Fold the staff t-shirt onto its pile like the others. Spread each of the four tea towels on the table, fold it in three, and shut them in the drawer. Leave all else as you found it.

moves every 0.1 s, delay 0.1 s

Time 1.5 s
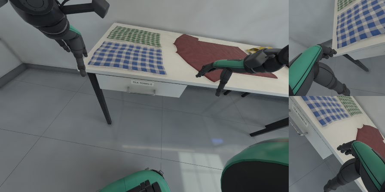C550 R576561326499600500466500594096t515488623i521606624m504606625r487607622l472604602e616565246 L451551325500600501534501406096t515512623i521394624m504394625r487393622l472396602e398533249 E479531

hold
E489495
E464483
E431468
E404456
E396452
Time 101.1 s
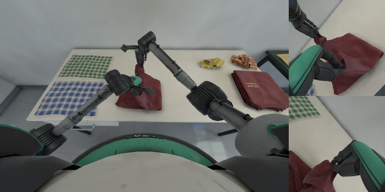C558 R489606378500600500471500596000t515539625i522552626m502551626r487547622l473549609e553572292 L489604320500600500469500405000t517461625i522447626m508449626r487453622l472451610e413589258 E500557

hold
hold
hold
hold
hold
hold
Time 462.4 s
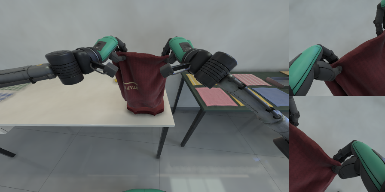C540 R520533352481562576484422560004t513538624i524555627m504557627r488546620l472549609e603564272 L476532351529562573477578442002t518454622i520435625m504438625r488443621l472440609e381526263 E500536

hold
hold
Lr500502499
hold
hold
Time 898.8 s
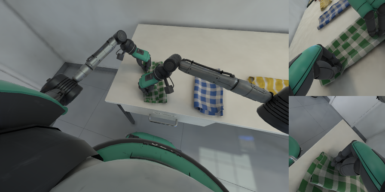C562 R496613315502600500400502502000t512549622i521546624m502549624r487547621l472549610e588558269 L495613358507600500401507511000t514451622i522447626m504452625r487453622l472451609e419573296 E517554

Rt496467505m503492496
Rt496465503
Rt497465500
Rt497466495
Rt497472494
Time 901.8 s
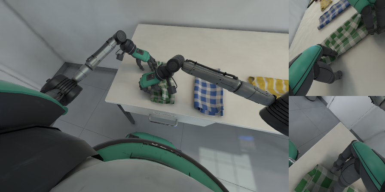C562 R496611315494600501400494503047t502473614i518529615m505540620r487547621l472549610e590559266 L494613357508600500401508511053t512465624i522398626m505394629r486381618l472401605e419573296 E517554

R505493500500502514500e513508484 Lt502501499i500494497m500485494
R506496500501502511500 Lt503503499i501494497m500487494l498495498
R508497500500501507500 Lt504502499m500489494r500499499
R512499499500500503500 Lt506498498i501494497l499496497
R516499499 Lt507495499i500494498l498493495
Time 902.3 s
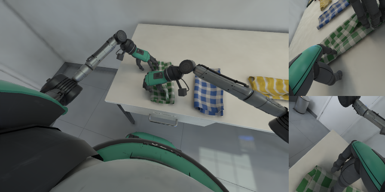C562 R499608314473596501404473505047t502473614i518529615m505540620r487547621l472549610e597563258 L494613357507600500401507511069t515466622i522394624m504370620r485373613l470396603e419573296 E517554

R519500499 Lt504496501i500494498l498491494
R519500499 Lt497501502i500494497l497491494
R518500499 Lt494501501i500494497
R517499500 Ll499498498
R516499501
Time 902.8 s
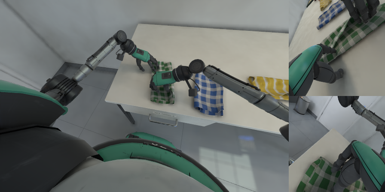C562 R508608314474596502404474505047t502473614i518529615m505540620r487547621l472549610e600562254 L494613357507600500401507511069t517463623i522389622m504369618r485373613l467386595e419573296 E517554

R515499501 Lt500501499i501494497
R513499500 Lt502501499i501494497l499497498
R511499500 Lt503502499i501494497
R507500500 Lt500500501i500494496l500498498
R504500500 Lt497501501i500494496
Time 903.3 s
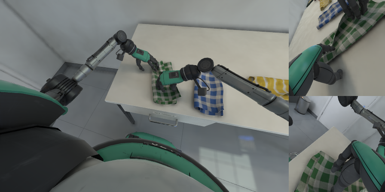C562 R515607314474596502404473505047t502473614i518529615m505540620r487547621l472549610e604562251 L494613357507600500401507511074t517464622i523381618m504369618r485373613l467385595e419573296 E517554

hold
Lt498499500i501494496
Lt501495499i501494496
Lt503495498
R500501500 Lt502498499i500497498
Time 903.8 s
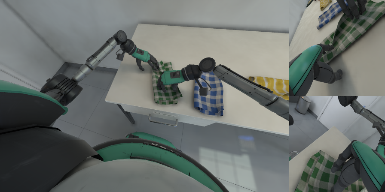C562 R516608314474596502404474505047t502473614i518529615m505540620r487547621l472549610e604561250 L494613357507600500401507511074t515461622i524374614m504369618r485373613l467385594e419573296 E517554

R500504500 Lt499500500
R500506500 Lt497502500i500501500
R500507500 Lt497502501
R500506500 Lt498502501
Li500499500
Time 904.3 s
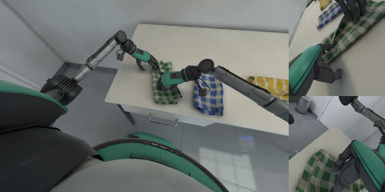C562 R516610314474596501404474505047t502473614i518529615m505540620r487547621l472549610e603563250 L494613357507600500401507511075t514461622i524374613m504369618r485373613l467385594e419573296 E517554

Lt500500499
Lt501504500
Lt500502499
R500501500 Lt500499499
R500502500 Lt499498500
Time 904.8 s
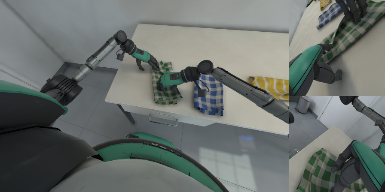C562 R516611314474596502404474505047t502473614i518529615m505540620r487547621l472549610e603563250 L494613357507600500401507511078t514464622i524373613m504369618r485373613l467385594e419573296 E517554

R500503499
hold
hold
Lt500500501
hold
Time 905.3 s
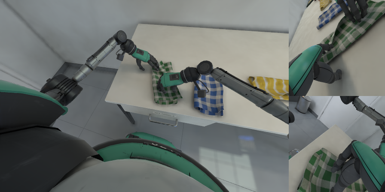C562 R516611314474597502404474505047t502473614i518529615m505540620r487547621l472549610e603563250 L494613357507600500401507511076t513462622i524373613m504369618r485373613l467385594e419573296 E517554

R500502500
R500503500 Lt501502500
R500504500 Lt501503500
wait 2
L501498500500499502500t500501500
L501496499500499504500
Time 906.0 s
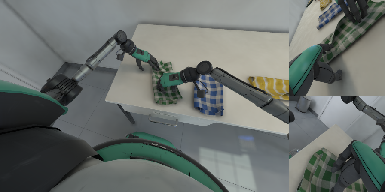C562 R516612315475597502403475505047t502473614i518529615m505540620r487547621l472549610e603563250 L494613357507600500401507511078t514464622i524373613m504369618r485373613l467385594e419573296 E517554

R501503500 L502492498500498508500
L503489497501497512500
L505488496501496515500
L506490497501496516500
L509493498501496513500
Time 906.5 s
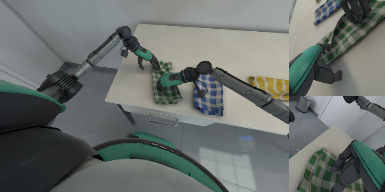C562 R516612315475597502403475505047t502473614i518529615m505540620r487547621l472549610e603563250 L495609356491600501401491507079t514465622i524373613m504369618r485373613l467385594e421570299 E517554

L511497500501498508500
L515499501
L518500502500500501500
L519500502
L519500502
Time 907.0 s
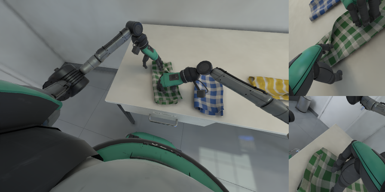C562 R516612315475597502403475505047t502473614i518529615m505540620r487547621l472549610e603563250 L502607356478598501403478503079t514465622i524373613m504369618r485373613l467385594e429568304 E517554

L519500502
L518500503
L518500503
L517500502
L516499502
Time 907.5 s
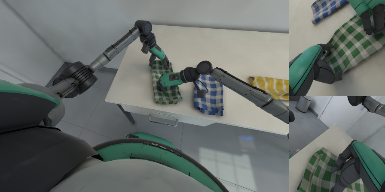C562 R516612315475597502403475505047t502473614i518529615m505540620r487547621l472549610e603563250 L511607357478598501402478503079t514465622i524373613m504369618r485373613l467385594e438567306 E517554

L513499502
L510499502
L506499502
L503500501
hold
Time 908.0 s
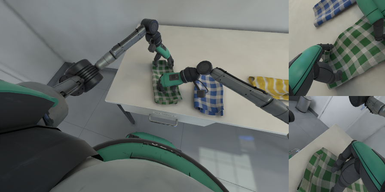C562 R516612315475597502403475505047t502473614i518529615m505540620r487547621l472549610e603563250 L516607358478598501402478503079t514465622i524373613m504369618r485373613l467385594e441566307 E517554

hold
R501497500t507520509i502512506m499515504r499514502l498509501e501497500 L500495500t501521502i498514508m500525507r502523509l504510507
R501491500t516549509i503538511m499540506r500529501l500531500e503495500 L500489500i497529512m500533507r502529509l505516511
R500480500499501502500t517550506i503544510r500529500e505492500 L500481500500499499500i498530510m500531505r502527506l504517511
R501472499499503501500t509527500i501535504m500523501r501518499 L498476499500497498500t500510500i499523504r501515501
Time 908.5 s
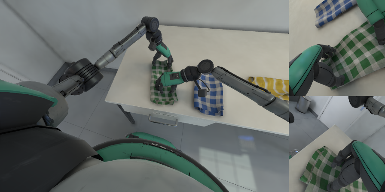C562 R516608314474597501404474506039t515513624i521561626m504573626r487571623l471574611e604561250 L516603358478598501402478503069t515484624i521399625m505400625r487400621l472399604e441565307 E517554

R507467498500510499500t501503500i500518500m500506499r501508499l502508499 L491473500501492496500i500515501m499511500r500513500l501507503
R514469497499516497500t497494501i499508499 L482475501501488494500t499500500i500513500m499512500r500513500l500508503
R523472496499519496500 L471479502501485492500t500498500i500506500m500512500r500513500l500508502
R531476496498520495500r500501500 L464482502501485491500t500501500i500505500m500510500r500505500l500510502
R537479496498520495500t499498500 L458485502501485492500t500499500i500504500m500505500r500504500
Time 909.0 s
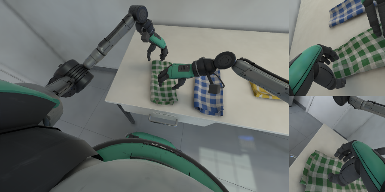C562 R523594314479598506406478527049t515516624i521579625m504579625r488579622l473582610e611554245 L508592358488599500402488485055t515486624i521417625m504416625r487418621l472412609e432566306 E517554

R539481497498520496500 L456486501501485492500i500503500m500501500l500505500
R539483497499520496500 L457486499501485493500t501486498i500508499m500502499e456498479
R538485498499520497500 L460487498502485494500t500499500i500501500m500501500
R537485502498520498500 L462487496502484495500t500502500
R538487505498520498500 L463489493502484496500
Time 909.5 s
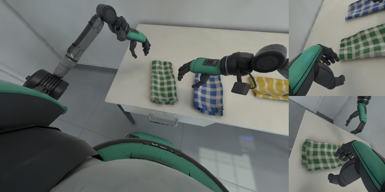C562 R543585313488599509421485559050t515514624i521579625m504579625r488580622l473582610e620544230 L487585358501600502409502459044t515481624i521423625m504420625r487420621l473418609e410566296 E517554

R540488508498520498500 L462489491501484497500
R541489510499520498500 L462490489501484497500
R538491511499518498500e503489489 L464491488501485497500
R533494510499515499500e502490492 L469493489502488498500
R525496508499511499500 L478496492501491499500
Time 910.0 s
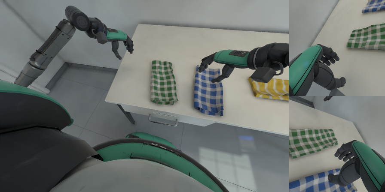C562 R565580318494599509447489584050t515514624i521579625m504579625r488580622l473582610e624537220 L467580353507600507425510435049t515485624i521421625m504420625r487420621l473418609e388558278 E517554

R517498505499507499500 L487498495500494499500
R508499503 L494499497
R502499501500501500500
hold
L500500500
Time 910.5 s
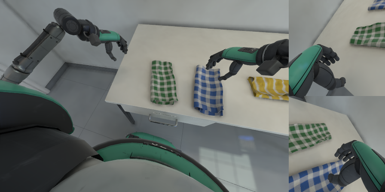C562 R569579319495599509452490587050t515514624i521579625m504579625r488580622l473582610e624536219 L464579351507599507429511431049t515485624i521421625m504420625r487420621l473418609e385556274 E517554

R500500500
B495500501
B486500502
B474499503
L498497496501500500500 B463499505
B454499506
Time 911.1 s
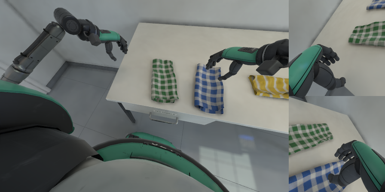C562 R569580319495600508452490587050t515514624i521579625m504579625r488580622l473582610e623536217 L464580351507600507429510431049t515485624i521421625m504420625r487420621l473418609e384556271 E517555

B446499507
B439498508
B434498509
B431498509
L500499498 B429498509
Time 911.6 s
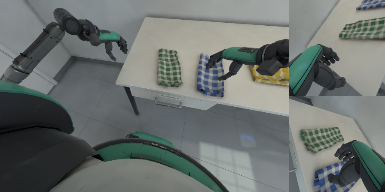C562 R569579319495599509452490587050t515514624i521579625m504579625r488580622l473582610e624536219 L464580351507599507429510431049t515485624i521421625m504420625r487420621l473418609e385556274 E517554

B428497510
B429498510
B432498509
B437498508
B444498508
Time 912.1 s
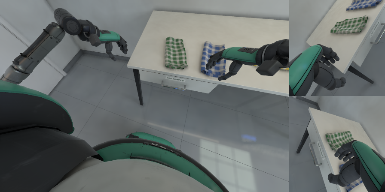C562 R569579319495599509452490587050t515514624i521579625m504579625r488580622l473582610e624536220 L464579351507599508429511431049t515485624i521421625m504420625r487420621l473418609e385556275 E517554

B452499507
B461499505
B471499503
B481500502
hold
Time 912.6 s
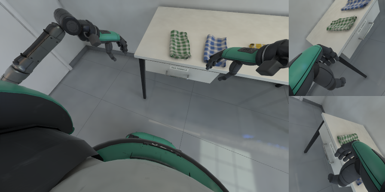C562 R569579319495599509452490587050t515514624i521579625m504579625r488580622l473582610e624536220 L464579352507599508429511431049t515485624i521421625m504420625r487420621l473418609e385556274 E517554

hold
hold
hold
hold
hold
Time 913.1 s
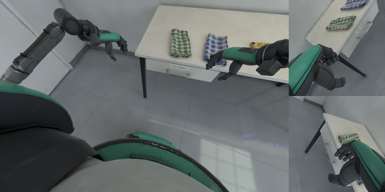C562 R569580319495599509452490587050t515514624i521579625m504579625r488580622l473582610e623536219 L464580351507599507429510431049t515485624i521421625m504420625r487420621l473418609e385556274 E517554

hold
hold
hold
hold
hold
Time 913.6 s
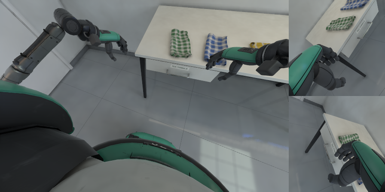C562 R569579319495599509452490587050t515514624i521579625m504579625r488580622l473582610e624536219 L464580351507599508429510431049t515485624i521421625m504420625r487420621l473418609e385556274 E517554

E492497
E470490
E445482
E431477
E439480
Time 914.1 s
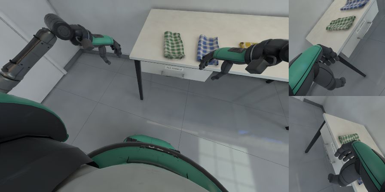C561 R561580325494599508445490583050t515514624i521579625m504579625r488580622l473582610e624537230 L453580347506599508435510425049t515485624i521421625m504420625r487420621l473418609e381557264 E512553

hold
hold
hold
hold
hold
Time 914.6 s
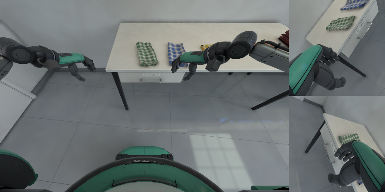C557 R540581334493599507429490569050t515514624i521579625m504579625r488580622l473582610e621538255 L430581334505599509452510413049t515485624i521421625m504420625r487420621l473418609e377558237 E500549

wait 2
R499502500501502501500t500505500i500495500m500495500r500495500l500496500
R498505500503504502500l500491500
R495510501505507503500t500505500i500495500m500495500r500495500
R493514502508509504500t500504500i500495500m500495500r500495500l500497500
R490520504510512505500t500503500i500496500l500499500
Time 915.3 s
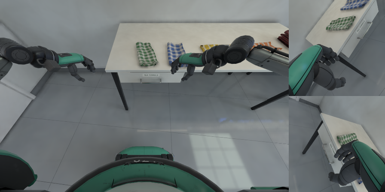C557 R539584335490599512434484574040t515519624i521574625m504574625r488575622l473574610e622539253 L430581334505599509452511413049t515485624i521421625m504420625r487420621l473418609e377558237 E500549

R488524505512514507500t500503500
R485526507512515508500
R485526509512515507500t501510498i500494499m500497499
R484527511513515507500t500501500i500499500m500499500
R484529513513515507500t500507499i500496499m500498499
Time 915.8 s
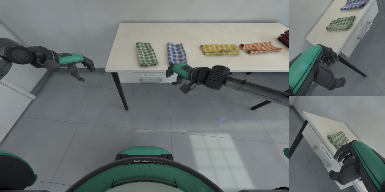C557 R533595339485594532454465582031t515524624i521570625m504570625r488571622l473574610e620547253 L430581334505599509452511413049t515485624i521421625m504420625r487420621l473418609e377558237 E500549

R483531514514514507500t499496501i500503500m500502500
R483532516514514505500t500497501
R482533518514514504500
R481535521515514503500e458549501
R480538524516513502500e452546502
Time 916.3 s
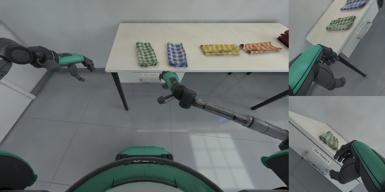C557 R524610347486582555479443579032t515524624i521570625m504571625r488571622l473574610e607571254 L430581334505599509452510413049t515485624i521421625m504420625r487420621l473418609e377558237 E500549

R480539526515512502500e447541505
R481537526514512502500e446533508
R483532524512510501500
R487523518509507501500
R492514512506505500500
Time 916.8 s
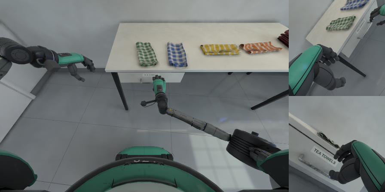C557 R514630360497565576497424565032t515523624i521570625m504571625r488571622l473574610e579590258 L430581334505599509452510413049t515485624i521421625m504420625r487420621l473418609e377558237 E500549

R496506506
hold
hold
R501500500
hold
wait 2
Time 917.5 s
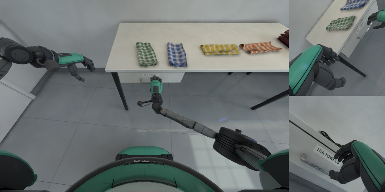C557 R513632363500562578499422562032t515523624i521570625m504571625r488571622l473574610e575591259 L430581334505599509452510413049t515485624i521421625m504420625r487420621l473418609e377558237 E500549

R501500500
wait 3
R500501501
R499503502
R498506504
R498508506
R498510509
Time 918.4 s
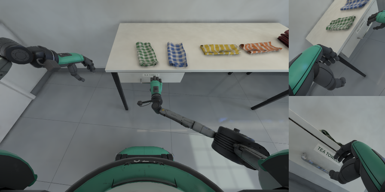C557 R512634364500562578499422562032t515523624i521570625m504571625r488571622l473574610e574591260 L430581334505599509452511413049t515485624i521421625m504420625r487420621l473418609e377558237 E500549

R498511511
R498512511
R499512511
R500511512
R500510513
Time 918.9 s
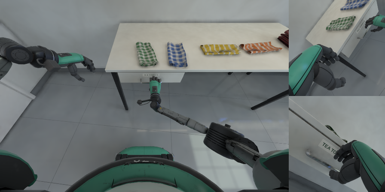C557 R511641370500562578499422562032t515523624i521570625m504571625r488571622l473574610e566590264 L430581334505599509452511413049t515485624i521421625m504420625r487420621l473418609e377558237 E500549

R500509512
R500507511
R501505508
R500503505
hold
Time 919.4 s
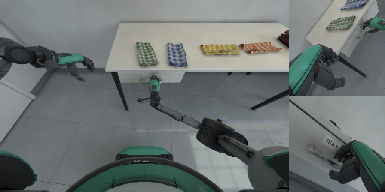C557 R512644375500562578499422562032t515523624i521570625m504571625r488571622l473574610e561589268 L430581334505599509452510413049t515485624i521421625m504420625r487420621l473418609e377558237 E500549

hold
hold
R501502503
R501504506
R500503505
hold
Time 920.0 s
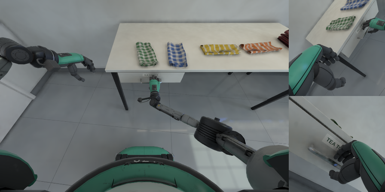C557 R512646376500562578499422562032t515523624i521570625m504571625r488571622l473574610e558588269 L430581334505599509452510413049t515485624i521421625m504420625r487420621l473418609e377558237 E500549

hold
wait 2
R500500500t500503500i500499501m500498501r500497500l500498500
Rt500505500i500497501m500496501r500494500l500496500
Rt500505500i500496500m500495500
Rt500505500i500494500m500494500r500494500l500495500
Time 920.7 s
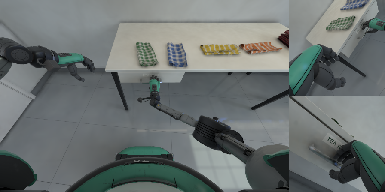C557 R511646376500562578499422562027t515527624i521569626m504568626r488567622l473571610e558588269 L430581334505599509452511413049t515485624i521421625m504420625r487420621l473418609e377558237 E500549

Rt500504500i500494500m500494500r500494500l500495500
Rt500504500i500495500m500495500r500494500l500494499
Rt500504500i500494500m500494500r500494500l500494499
Rt500504500i500494500m500494500r500494500l500494500
Rt500504500i500494500m500494500r500494500
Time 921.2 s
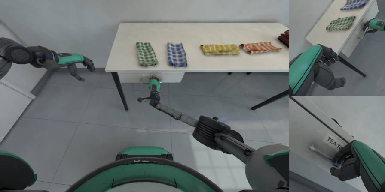C557 R511646376500562578499422562014t515532624i521561626m504560626r488559622l472563609e558588269 L430581334505599509452511413049t515485624i521421625m504420625r487420621l473418609e377558237 E500549

Rt500505500i500494500m500494500r500494500l500495500
Rt499505500i500494500m500494500l500494500
Rt500501500m500498500r500497499l500494500
Rt501508497i500496498m500499498r500496499l500494500
Rt502521491i500491495m500496497l501498499
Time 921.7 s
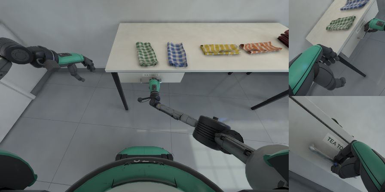C557 R511646376500562578499422562000t515537625i521552626m504552626r488551622l472555610e558588269 L430581334505599509452510413049t515485624i521421625m504420625r487420621l473418609e377558237 E500549

Rt504532484i499486492m500493496r500498500l501497499
Rt504532484i499486493m500493497r501496498l501496499
Ri499486493r501495498l501496499
Rl502495498
Ri501485493m501497498r500497498l502494498
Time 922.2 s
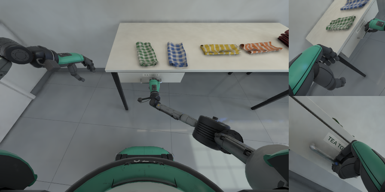C557 R511646376500562578498422562000t515540623i519549624m504546623r488548621l471555610e558588269 L430581334505599509452510413049t515485624i521421625m504420625r487420621l473418609e377558237 E500549

R500496499r500497498l501495498
R500495499t505531484m501497498
hold
Rl502496499
hold
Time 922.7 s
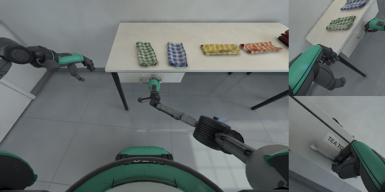C557 R512646376500562578498422562000t515540623i519548624m505546622r487548621l472555610e558588269 L430581334505599509452510413049t515485624i521421625m504420625r487420621l473418609e377558237 E500549

hold
R500495498l501496499
R500495497
R500496494
R500496491
R500496488
R499496484m500496498
